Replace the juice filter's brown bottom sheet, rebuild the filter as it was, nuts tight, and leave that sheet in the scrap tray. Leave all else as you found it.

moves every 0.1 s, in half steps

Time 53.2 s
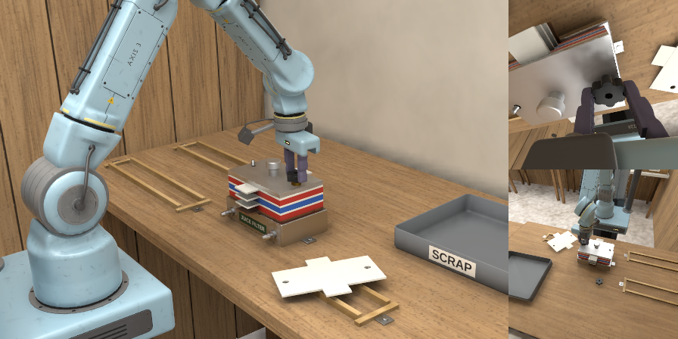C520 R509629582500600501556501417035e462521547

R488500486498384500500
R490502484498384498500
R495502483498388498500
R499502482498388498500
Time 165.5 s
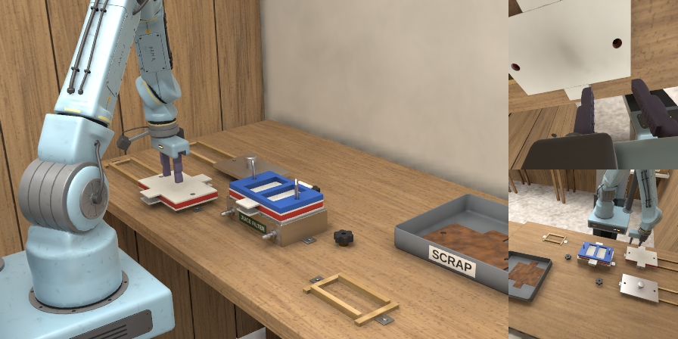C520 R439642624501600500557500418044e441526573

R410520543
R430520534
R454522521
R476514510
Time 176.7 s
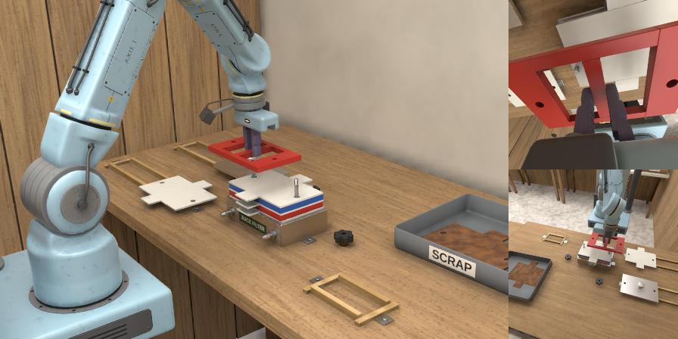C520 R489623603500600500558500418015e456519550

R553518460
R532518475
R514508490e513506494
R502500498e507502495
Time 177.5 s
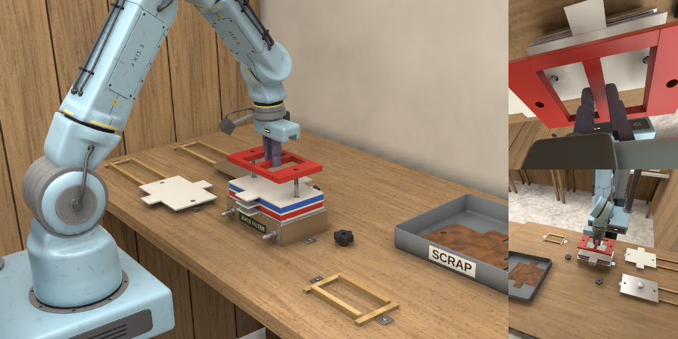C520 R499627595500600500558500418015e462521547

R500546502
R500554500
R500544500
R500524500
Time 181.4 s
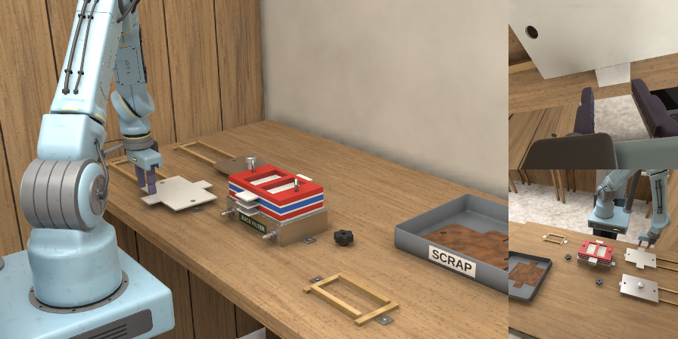C520 R425651630500600500557500418044e429532585

R503516494
R503524496
R503526496
R503528496
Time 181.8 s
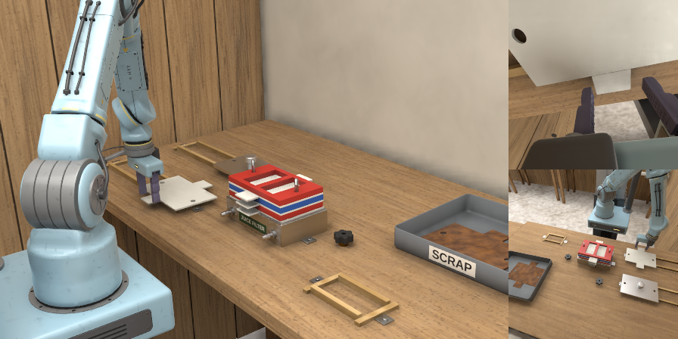C520 R426655629500600500557500418056e429535587

R502524498
R500516498
hold
R500500500
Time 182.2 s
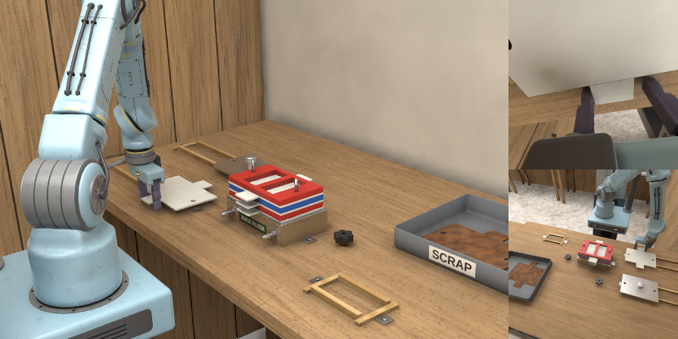C520 R426659629500600500556500417056e429537589

hold
R500500500500498500460
R500500500500498500460
R500500500500500500460
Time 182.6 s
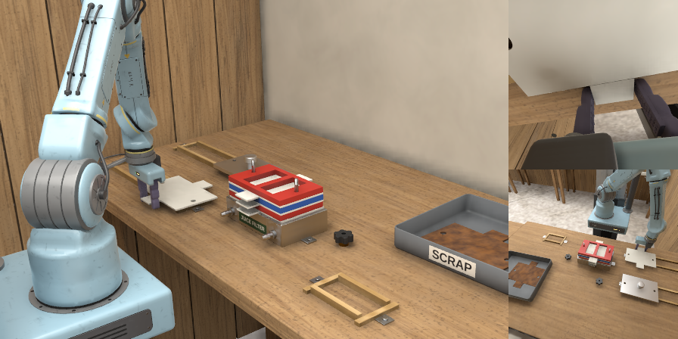C520 R426659629500600500557500418043e429537589

R500500500500500500460
R500500500500500500490
R500500500500500500490
R500496500500500500490
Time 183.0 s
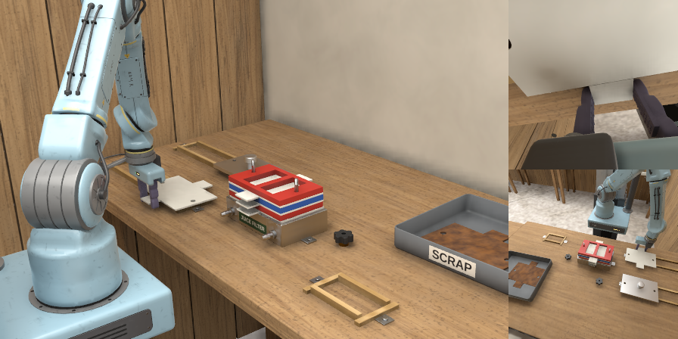C520 R426659629500600500557500418043e429537589

R500472500e509484481
R502446500
R511424494
R518414487
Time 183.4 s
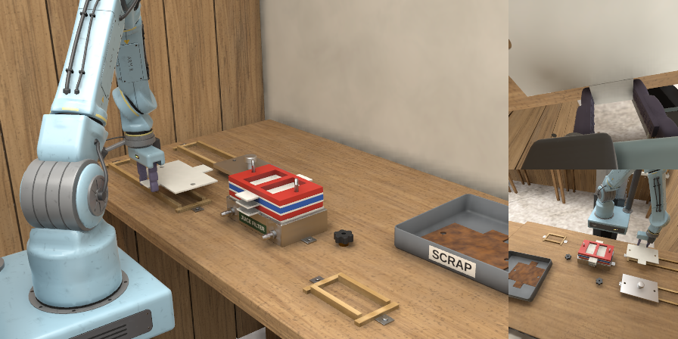C520 R427646628500600500557500418043e431530582

R537418473
R553428460
R566444450
R573456445
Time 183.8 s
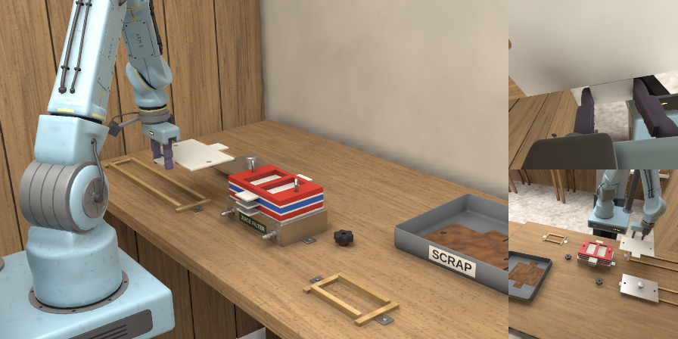C520 R439632619500600500557500418043e435520567

R576468443
R580476442
R580484440
R582490438
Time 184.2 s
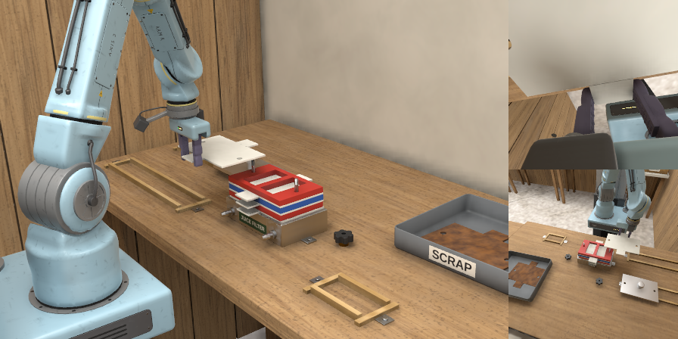C520 R454627608500600500557500418043e440516555

R580496440
R582498440
R582502438
R578506441
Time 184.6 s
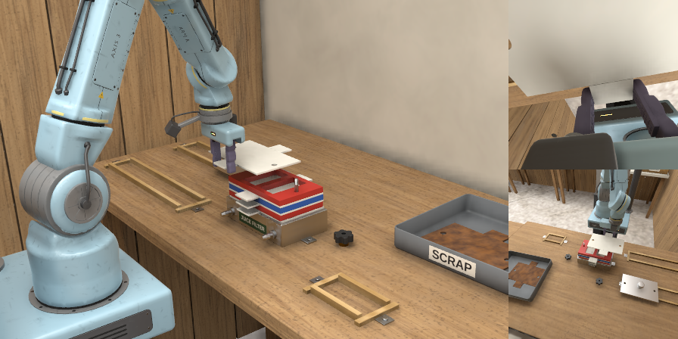C520 R474627593500600500557500418043e446515548

R562510455
R546510467
R525506482
hold
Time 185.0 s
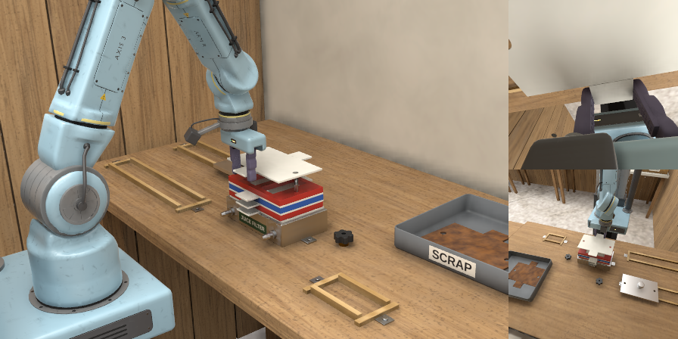C520 R483629587500600500557500418043e451516545

R500500500
hold
R500502500
R500514502
R502526502500498498500
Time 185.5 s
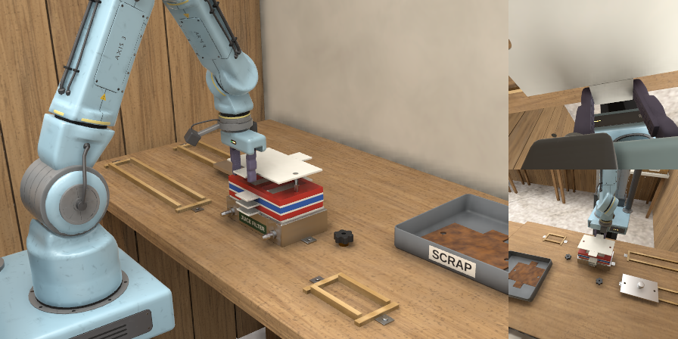C520 R483629587500600500557500418043e452516546

R502534500
R500536498
R500530500
R498518500
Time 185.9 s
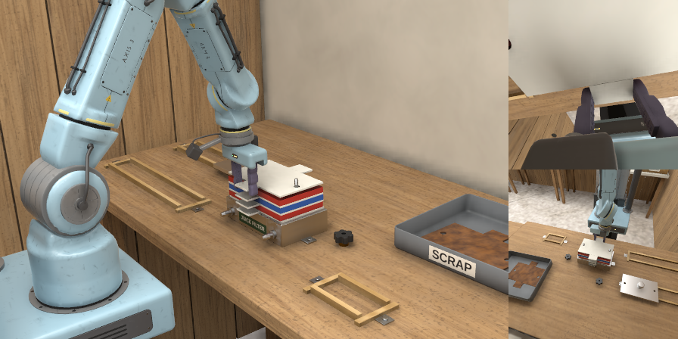C520 R483637588501600500558500418043e455519549

R500508500
R500502500
hold
hold
R500502500500500500510
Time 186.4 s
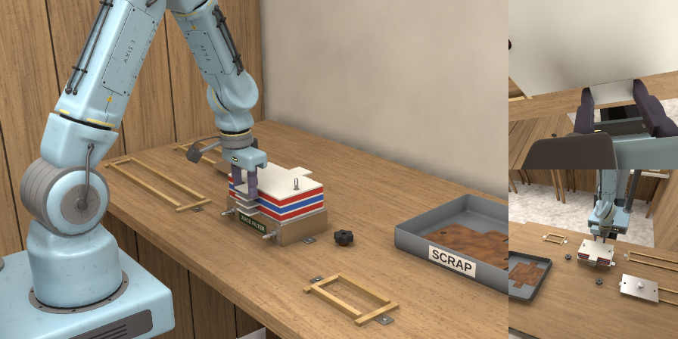C520 R483638588501600500558500418043e456519550

hold
hold
hold
R500488502
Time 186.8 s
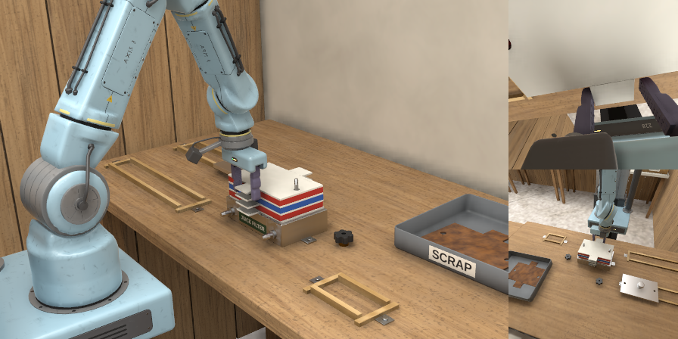C520 R483638588501600501558500419053e456519550

R497468504
R497456522
R500456553
R504466582
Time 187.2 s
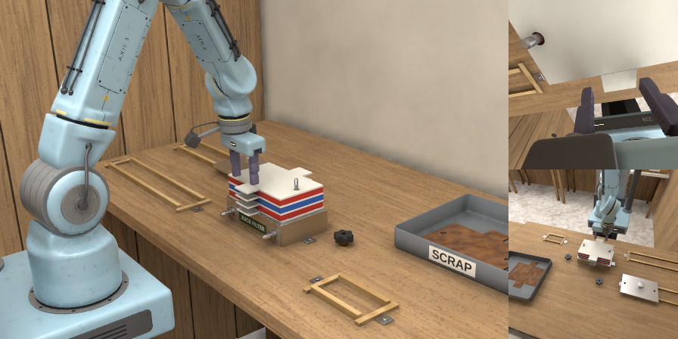C520 R482630593501600501558500418053e452517549

R503480598
R502494606
R503502610
R504504608
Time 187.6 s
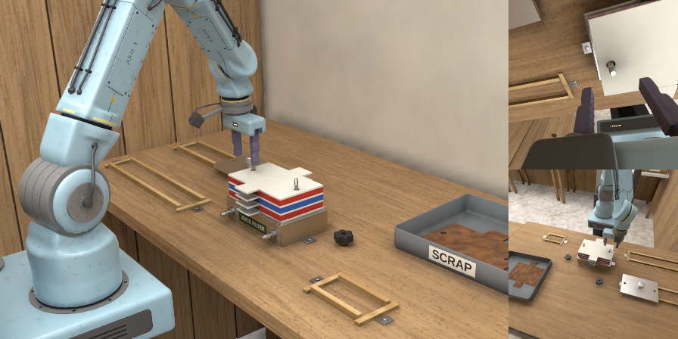C520 R483628612501600500558500418053e454523560

R504508606
R504512608
R504514606500502500500
R504516606
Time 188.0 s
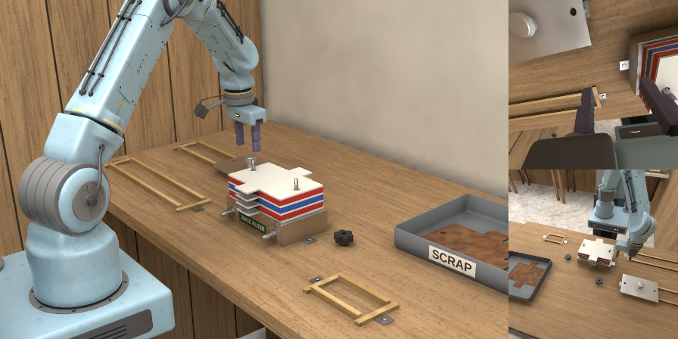C520 R483630639500600500558500418053e456535576

R502520604
R502526604
R502532604
R503536587
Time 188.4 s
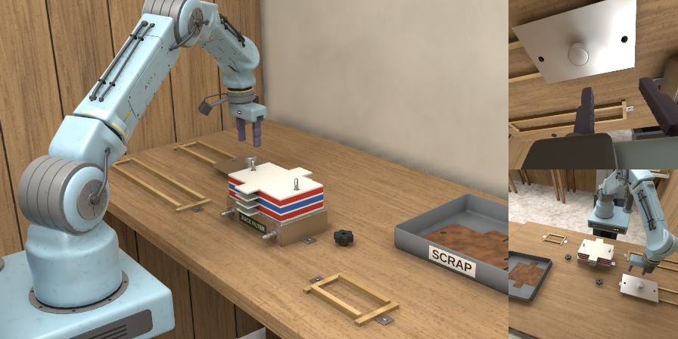C520 R484634658500600500557499418053e457552591

R503538561
R503530535
hold
hold
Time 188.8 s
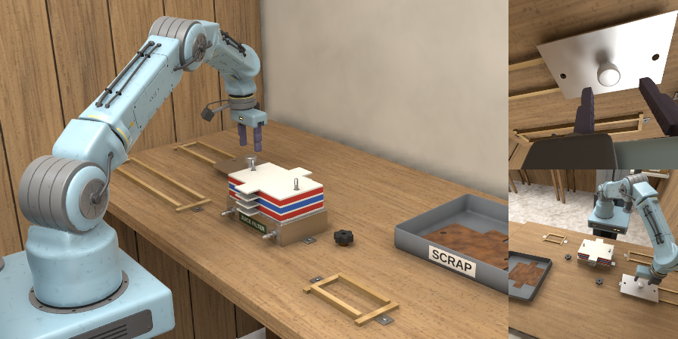C520 R484641670500600500557500418053e457563598

R500498498
hold
R502512498500500500493
R503528494
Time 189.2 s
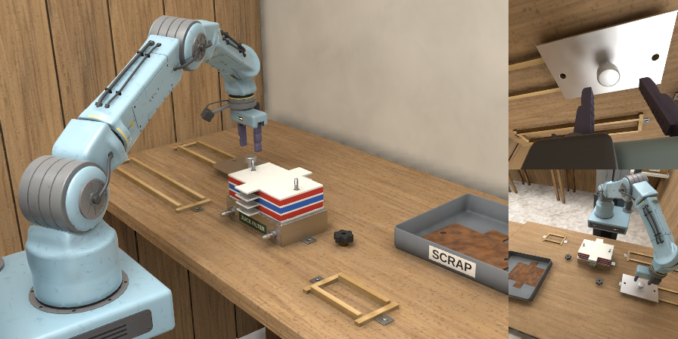C520 R484642670501600500557500418053e457563598

R505540493500498502500
R503536494
R502532498500500500500
R500528500e510514502
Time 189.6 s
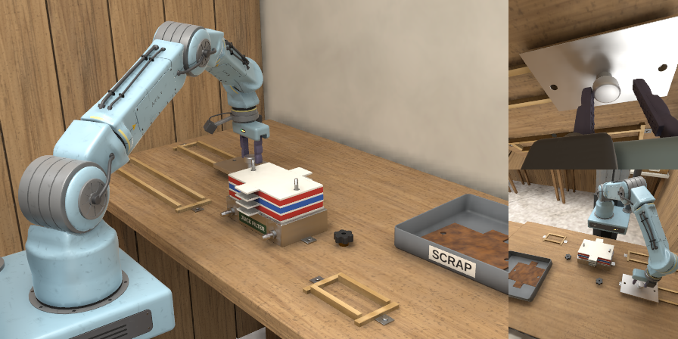C520 R485649669500600500558500418046e459566599

R500522498
R500510498
hold
hold
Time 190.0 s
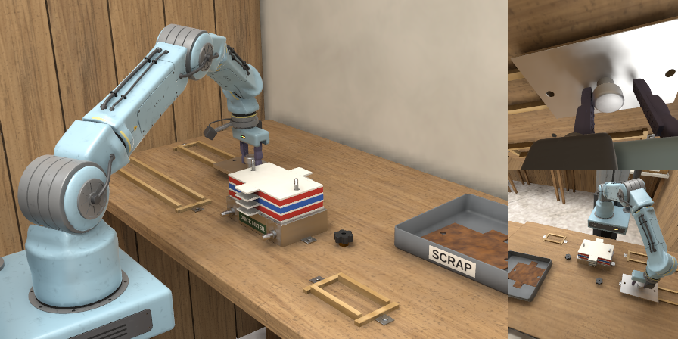C520 R485652669500600500558500418046e460567599

hold
R500500500500500500460
R500500500500500500460
R500500500500500500460
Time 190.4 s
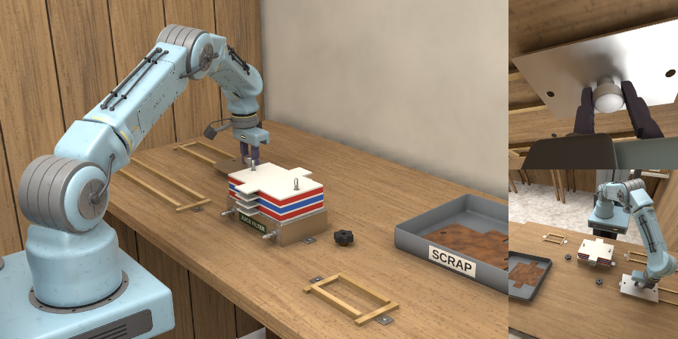C520 R485652669500600500558500418032e460567599

R500500500500500500468
hold
hold
R500492500
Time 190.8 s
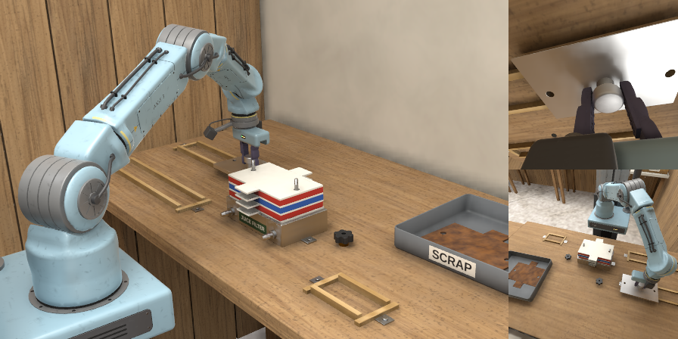C520 R485652669500600500558500418031e460567599

R500480500
R503452494
R504420484
R507404465
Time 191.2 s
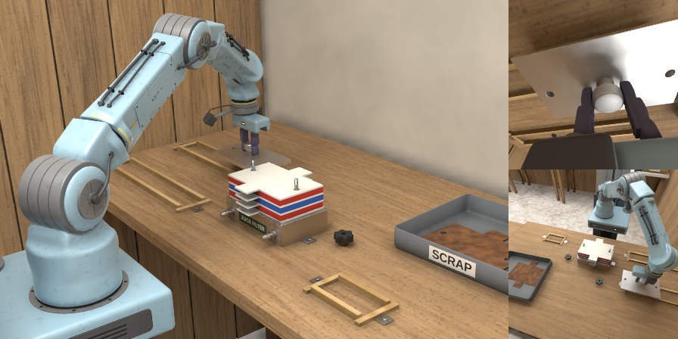C520 R485641666500600500558500418031e460561596

R511414441
R514428421
R516442409
R516456407
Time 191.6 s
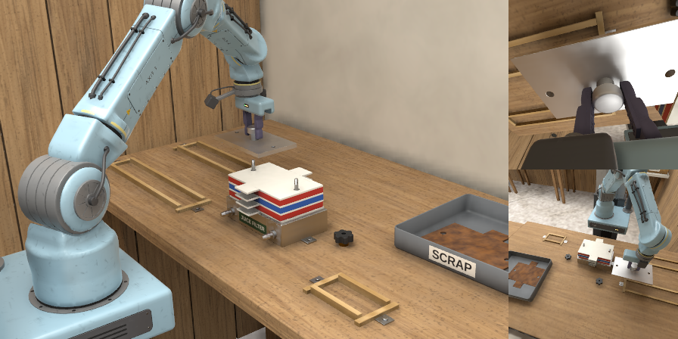C520 R488628652500600500558500418031e460544583

R517464401
R518472400
R518478398
R518484396
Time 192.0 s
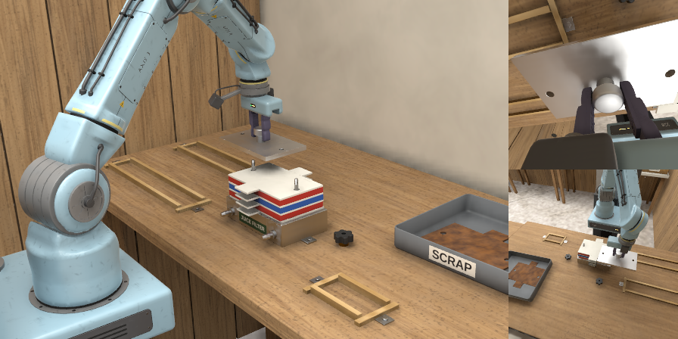C520 R493622627500600500558500418031e459530568

R518488396
R518492396
R518496396
R516500409
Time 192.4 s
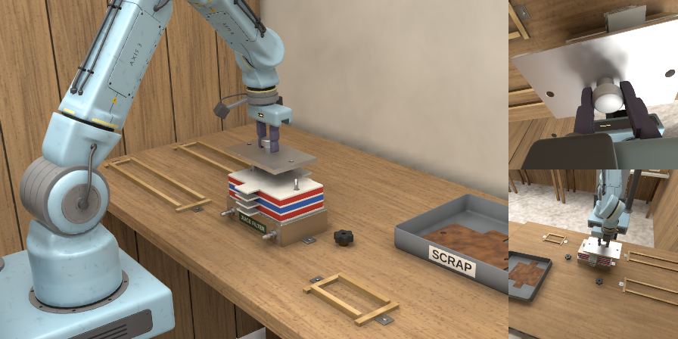C520 R497622605500600501558500418031e458522554

R513504429
R509504455
R503500480
hold
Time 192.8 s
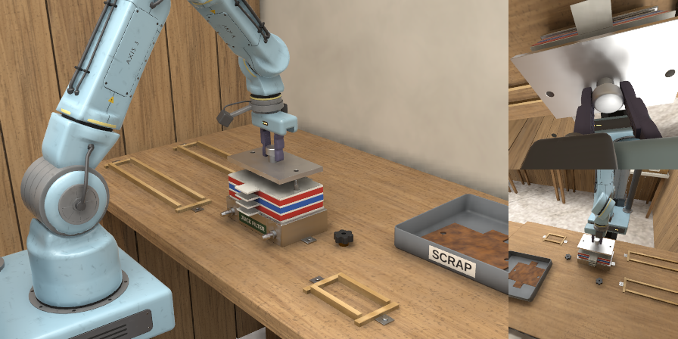C520 R498623597500600500558500418031e458520548

hold
hold
R500508500
R500520500
R500530500
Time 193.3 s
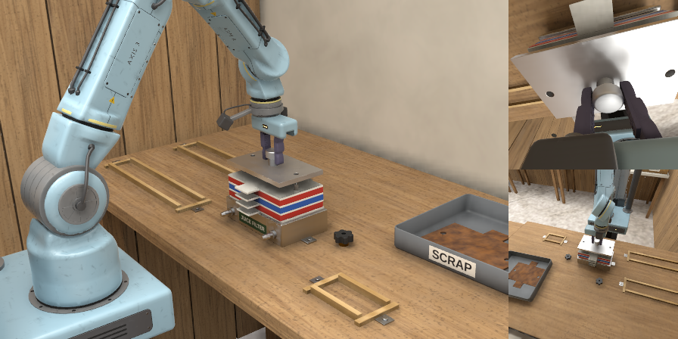C520 R498626597500600500558500418031e459521549

R500534500
R500522500
hold
hold
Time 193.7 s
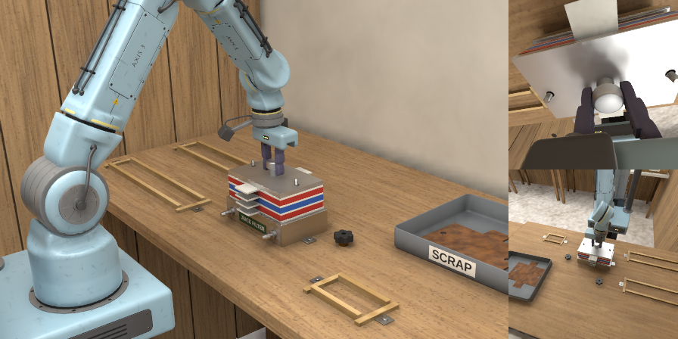C520 R498630597500600500558500418031e461523551

R500502500500500500516
hold
hold
hold
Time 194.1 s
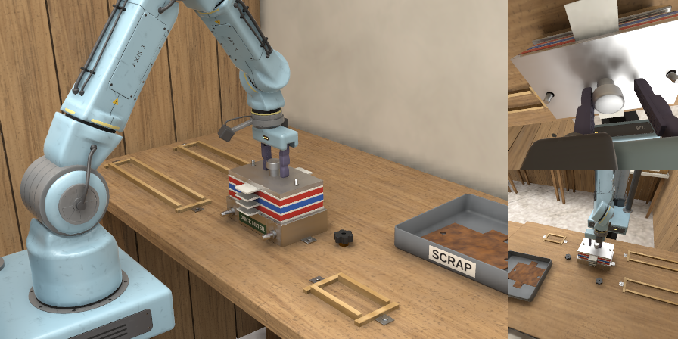C520 R498631597500600500558500418047e462523551

R500496498
R498480500
R498460502
R497446504
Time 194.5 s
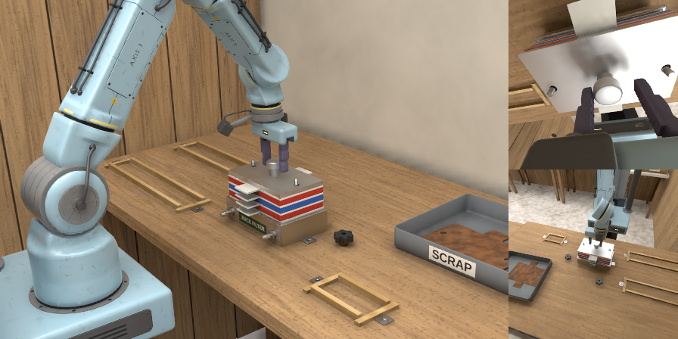C520 R498626597500600500558500418047e460521550

R504446499
R530472474
R561500449
R581522434500502500500
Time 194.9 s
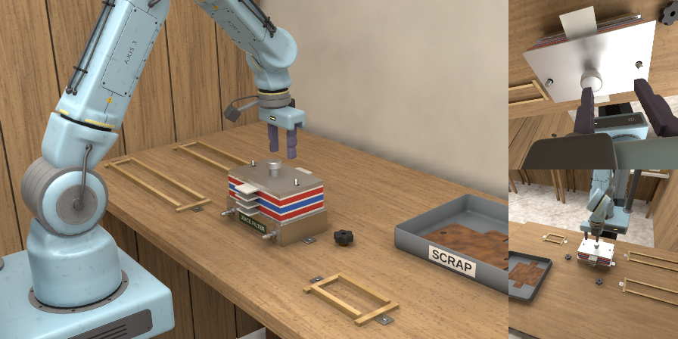C520 R504620592500600500558500418047e459519545

R586532430
R581538432
R579546435498502500500e560532477
R568560442
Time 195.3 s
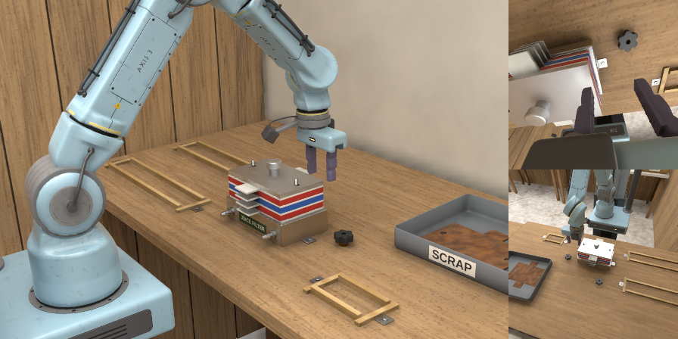C520 R520627579500600500557500418047e472525541

R556574454
R530576474
R509570493
R500558500
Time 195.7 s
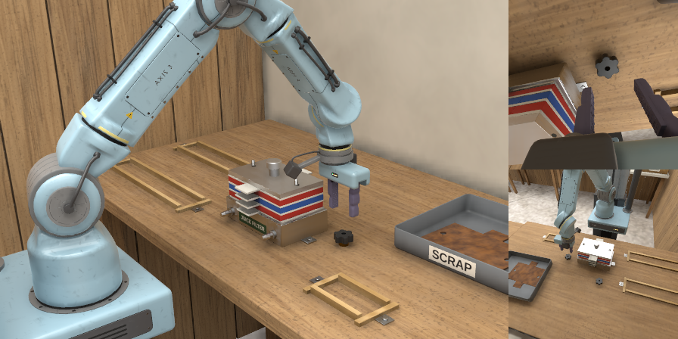C520 R530644571500600500557500418047e483534541

R500544500
R500524500
R500508500
hold
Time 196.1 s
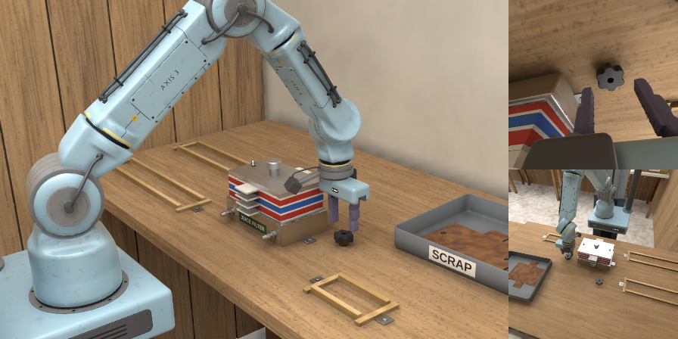C520 R530650571500600500557500418047e486537542

hold
R500514498
R501530496
R501534494
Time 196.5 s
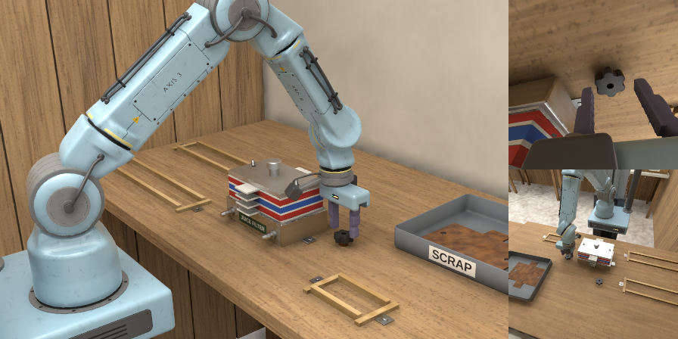C520 R530654570500600500557500418047e487539543

R503528494
R501516496
hold
hold
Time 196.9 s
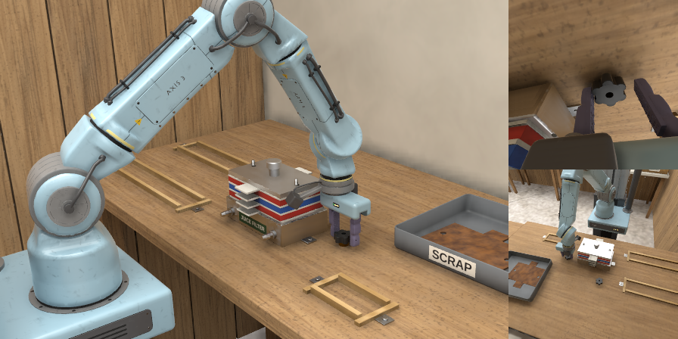C520 R531657570500600500557500417047e489541543

hold
R500500500500500500460
R500500500500500500460
R500500500500500500460
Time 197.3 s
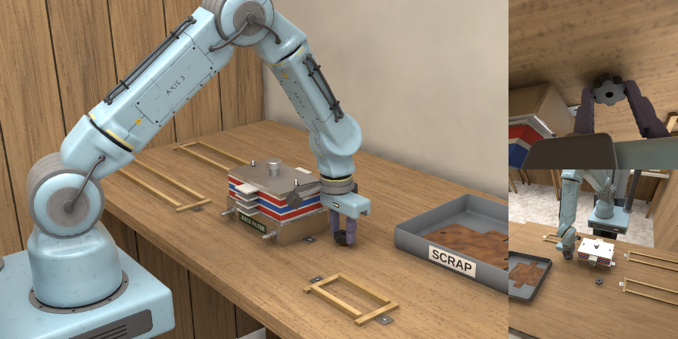C520 R531657570500600500557500417036e489541543

R500500500500500500464
hold
hold
R500498500
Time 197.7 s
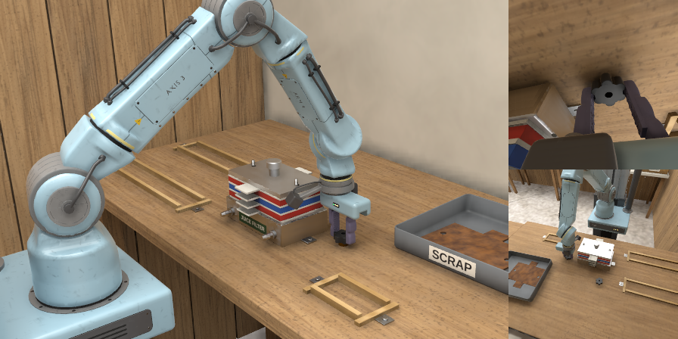C520 R531657570500600500556500417035e489541543

R500484500
R500466502500496500500
R493438503500472500500
R485420504500444500500
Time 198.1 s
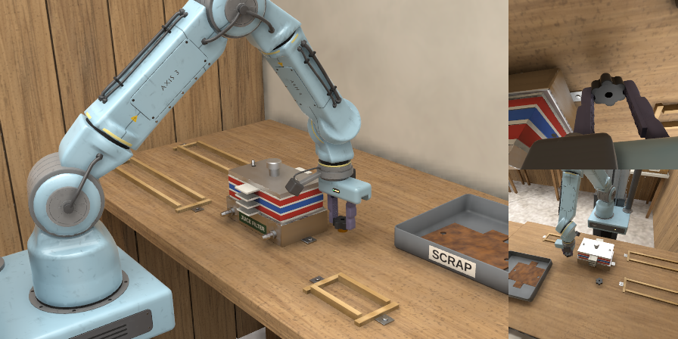C520 R530648570500600500568500427035e486537541

R477418503500420500500
R473432506500404502500
R470446508500396502500
R469454505500396500500
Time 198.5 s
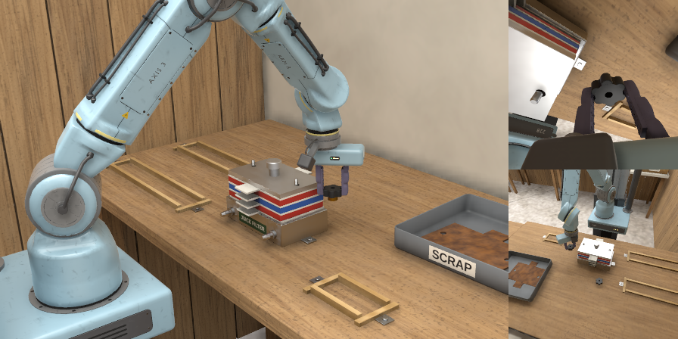C520 R523633571500600500599500490035e479528532

R471460506500396500500
R473462506500398500500
R471466506500396502500
R470468508500396500500
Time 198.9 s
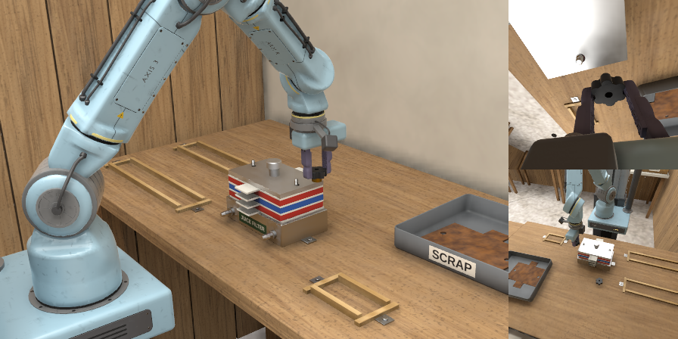C520 R517625573500600500578500562035e475524525

R470472508500396500500
R473474506500400500500
R477482505500416502500
R483490503500436502500
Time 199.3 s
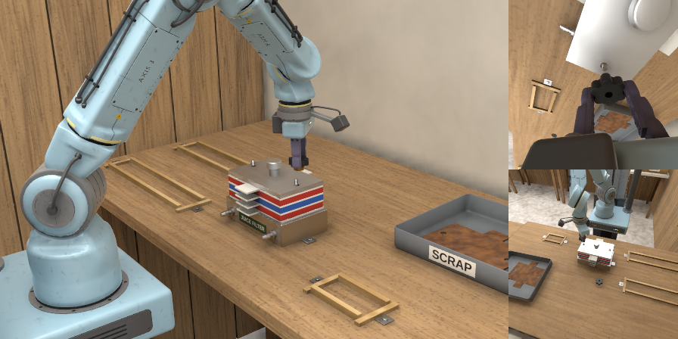C520 R512621574500600500521500598035e473522520

R491496503500466500500
R498500500500490500500
R500500500
hold
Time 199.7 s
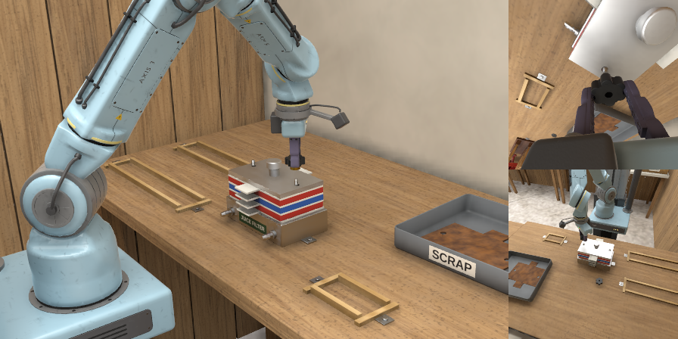C520 R511620574500600500512500599035e473522519

R500502500
R500518502e514510498
R502534502
R502532502
